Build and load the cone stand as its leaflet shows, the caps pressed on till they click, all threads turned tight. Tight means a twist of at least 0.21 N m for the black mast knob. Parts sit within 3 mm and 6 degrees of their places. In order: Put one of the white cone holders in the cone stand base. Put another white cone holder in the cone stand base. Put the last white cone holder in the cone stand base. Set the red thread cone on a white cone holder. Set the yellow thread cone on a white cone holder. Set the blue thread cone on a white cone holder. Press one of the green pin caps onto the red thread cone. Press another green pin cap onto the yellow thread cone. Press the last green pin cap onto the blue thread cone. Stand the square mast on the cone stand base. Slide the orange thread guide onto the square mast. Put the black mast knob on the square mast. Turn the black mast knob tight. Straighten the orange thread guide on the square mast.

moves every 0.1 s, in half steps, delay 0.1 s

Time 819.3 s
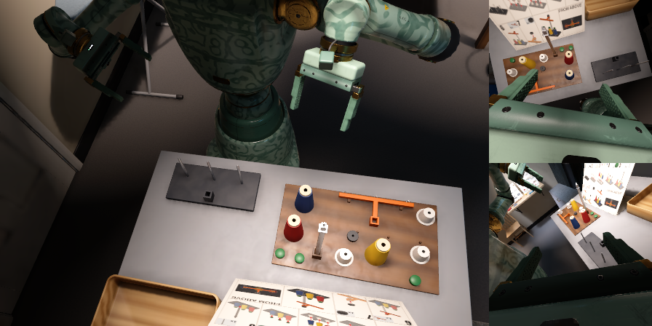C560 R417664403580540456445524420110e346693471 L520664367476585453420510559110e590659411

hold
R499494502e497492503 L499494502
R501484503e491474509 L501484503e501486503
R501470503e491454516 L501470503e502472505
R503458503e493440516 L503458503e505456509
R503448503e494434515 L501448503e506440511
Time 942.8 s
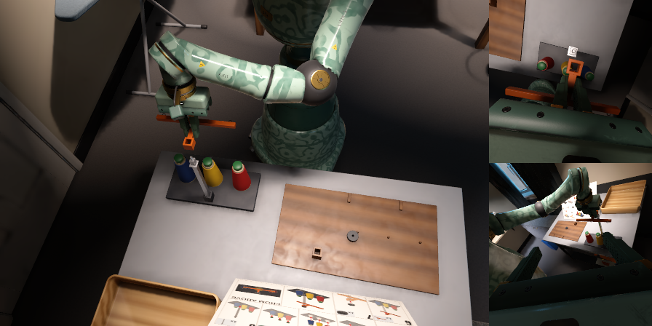C560 R433627456545540420411524462110e413644560 L448685376496598480402500518011e520651380

L501498487
L502500477
L504500471502500501500
L505500474502502501500
L503504484
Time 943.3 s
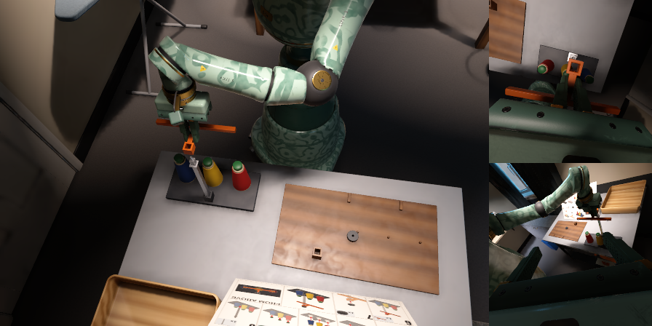C560 R433627456545540420411524462110e413644560 L449685372496598480402500518011e520651380

L501512494
L499516502
L501518503
L502520501
L500520500
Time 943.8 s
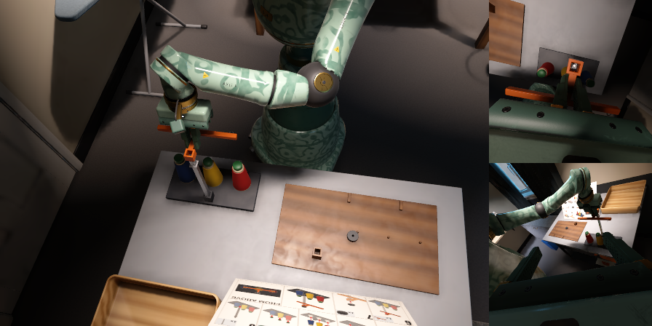C560 R433627456545540420411524462110e413644560 L449688370496598481402499519011e521653381

L500518500
L502514501
L502508501
hold
hold
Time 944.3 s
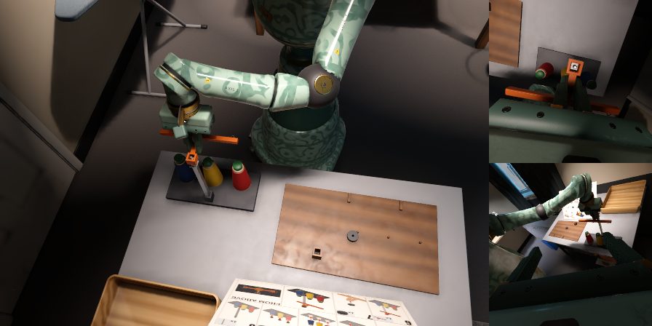C560 R433627456545540420411524462110e413644560 L449692370495598481402499519011e522655382

hold
L502504501
L502510501
L500512500
L500512500
hold
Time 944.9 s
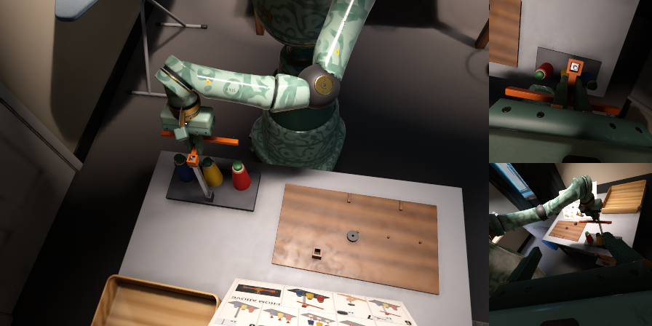C560 R433627456545540420411524462110e413644560 L449694370495598481402499519011e522656382

L502502501500500500517
hold
hold
hold
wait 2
L499486502
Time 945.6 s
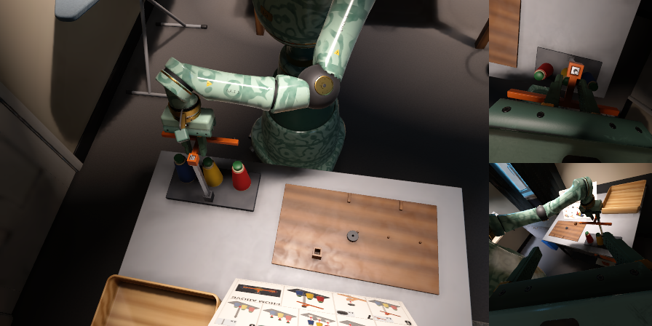C560 R433627456545540420411524462110e413644560 L449695370496598481402499519028e522656382

L502468501
L511444496503500499500
L526436490503500499503
L555468479504502500500e544488474
L582514468505502498503e577514479
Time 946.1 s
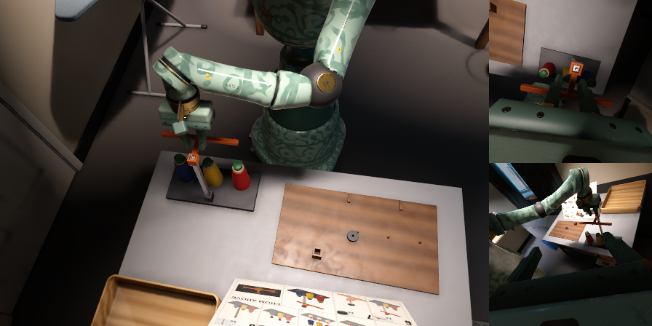C560 R433627456545540420411524462110e413644560 L451685369496598482402499519031e523651379

L596544462508500497500e592526486
L596552462507500499503
L595554463505502498500
L595554463505502498503
L595554463505500498500
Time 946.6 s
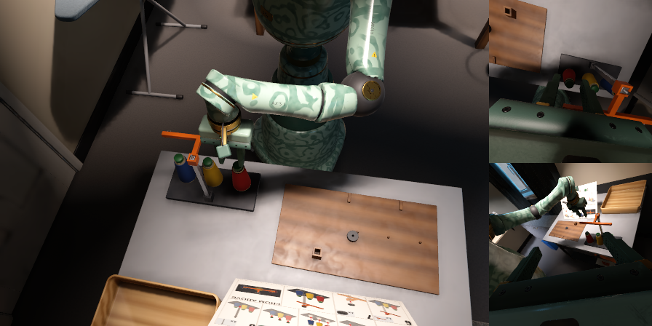C560 R433627456545540420411524462110e413644560 L474694360496599486402499521037e546656375

L595554463505500498504
L595552463505502498500e583502511
L595552463505502498503
L595552463505500498500
L595552463505500498500
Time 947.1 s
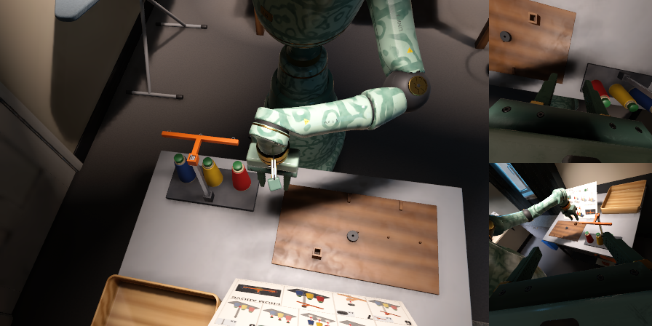C560 R433627456545540420411524462110e413644560 L498708350498600491402500522047e568657377

L595552463505502498500
L594552465
L595552463504502500500e545492516
L595552463505500498500
L594552465505500498500
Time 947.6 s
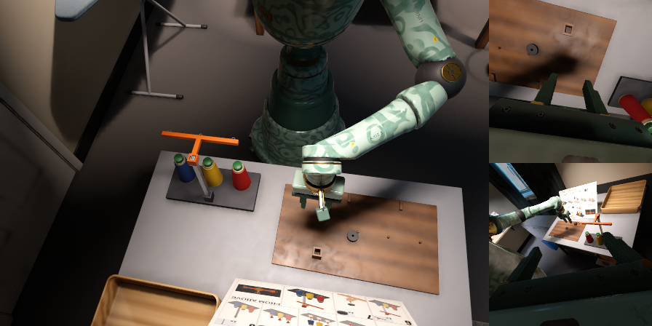C560 R433627456545540420411524462110e413644560 L522722340499600495403500523047e583653380

L592554466503502499500
L581558470503502499500
L565558476503500499500
L539550487503500499500
L515538496
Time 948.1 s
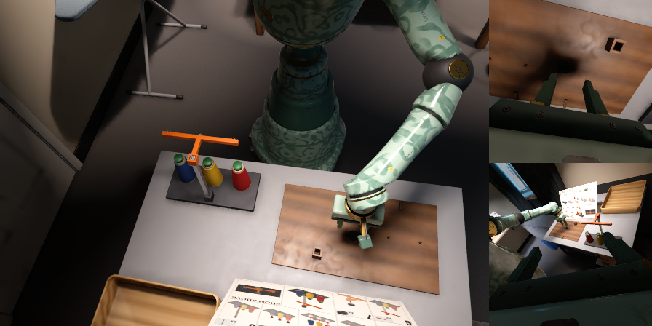C560 R433627456545540420411524462110e413644560 L544737331499600499403500524047e587655384

L500520500
hold
hold
hold
L500508500
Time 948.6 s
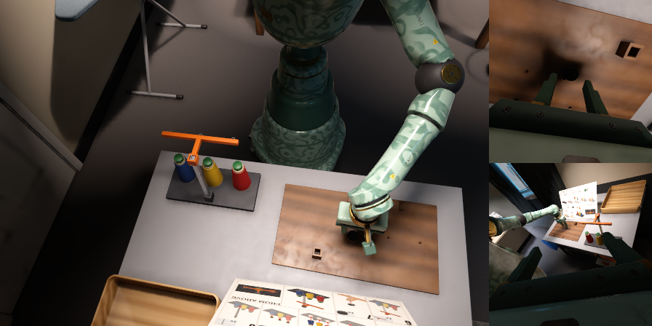C560 R433627456545540420411524462110e413644560 L546742331500600500403500524047e585658384

L500520500
L498532499
L498538499
L499534502
L500522500
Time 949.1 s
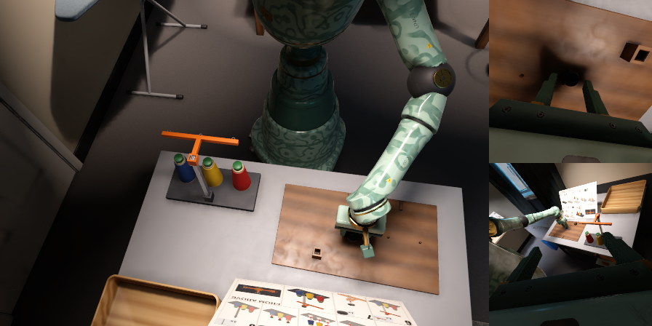C560 R433627456545540420411524462110e413644560 L546748330500600500403500524047e581662385

L500510500
hold
hold
L500500500501500498460
L500500500500500500460
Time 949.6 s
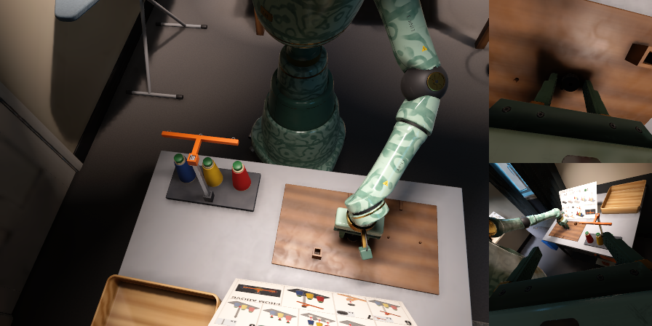C560 R433627456545540420411524462110e413644560 L546751330500600500403500524047e579664386

L500500500500500500460
L502500501500500500490
L502500501500500500490
L502500501500500500490
L500500500
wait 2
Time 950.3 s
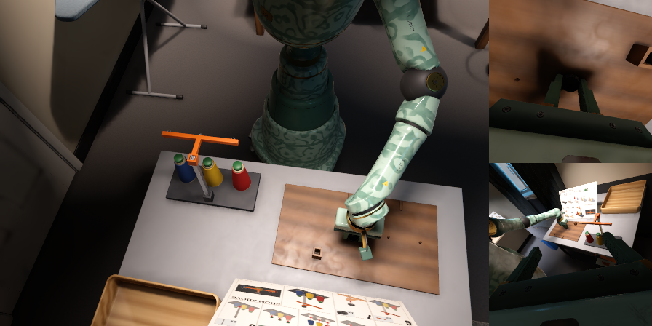C560 R433627456545540420411524462110e413644560 L546751330500600500403500524029e579664386

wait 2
L499488502
L497472501500498500500
L485452504500490500500
L465440509500480500500
L443440516500472500500
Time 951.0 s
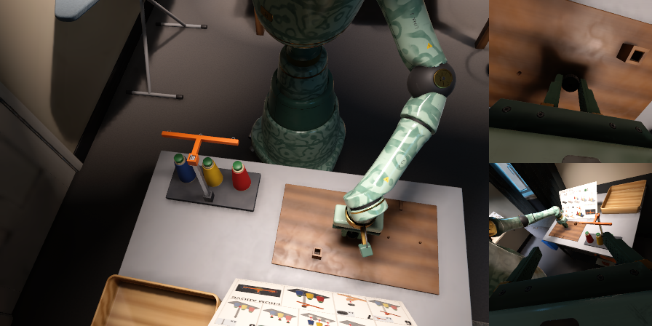C560 R433627456545540420411524462110e413644560 L543745331500600500402500519029e582661385

L426444520500466500500
L420448523500462500500
L420450523500462500500
L417450524500462500500
L417448524500462500500
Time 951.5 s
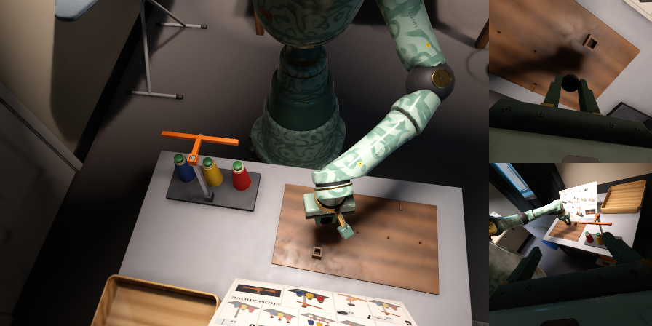C560 R433627456545540420411524462110e413644560 L524731337500600499401500488029e579658382

L417448524500462500500
L419450525500462500500
L419450525502462501500
L421448526499462502500
L421448526499462502500
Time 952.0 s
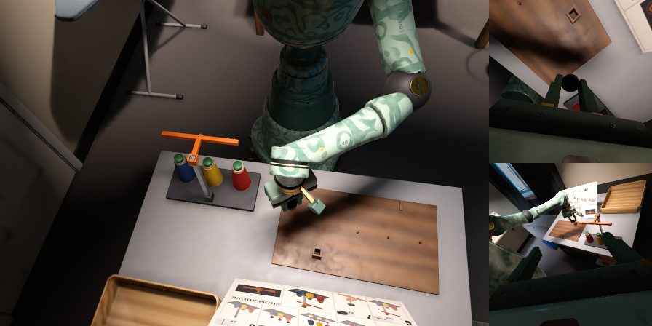C560 R433627456544540420411524462110e413644560 L503717343500600500411500455029e567659378

L420448528500460500500
L421448526500460500500
L419448525500462500500e427494496
L419450525500462500500
L420450528500462500500
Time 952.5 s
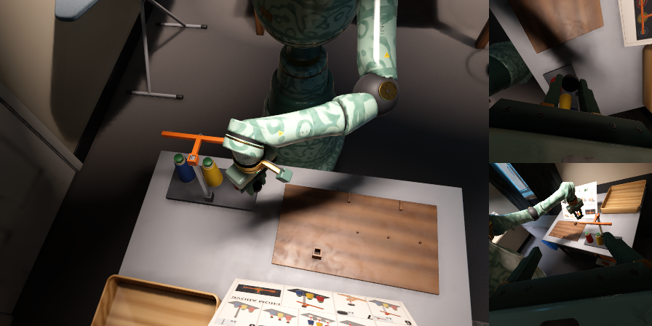C560 R433627456544540420411524462110e413644560 L482704350500600500431500428029e551658376

L420448528497462501500
L421448526499462502500
L421448526499462502500
L421448526499462502500
L420448528499462502500
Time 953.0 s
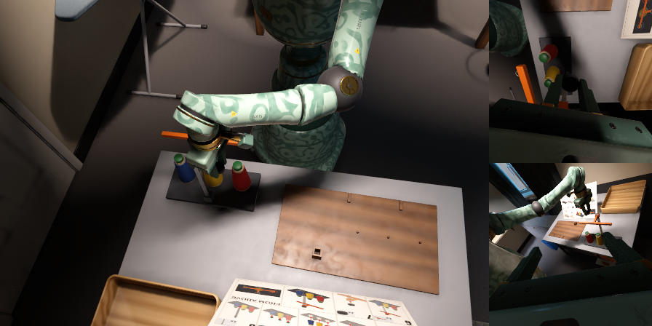C560 R433627456544540420411524462110e413644560 L461691357500600500460500409029e531651376

L422450527500462500500
L430464524500464500500
L442482518497468501500
L465506511497478501500
L485518504499482502500
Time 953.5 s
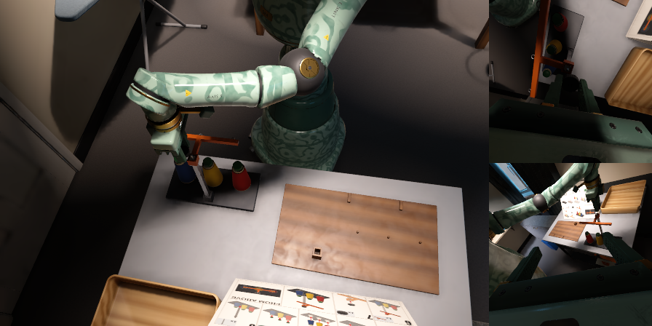C560 R433627456544540420411524462110e413644560 L443683363501600500490500400029e513642380

L497518501499458502500
L503506499499426502500
L502500501499408502500
L502498501499404502500e502498496
L500498500500402500500
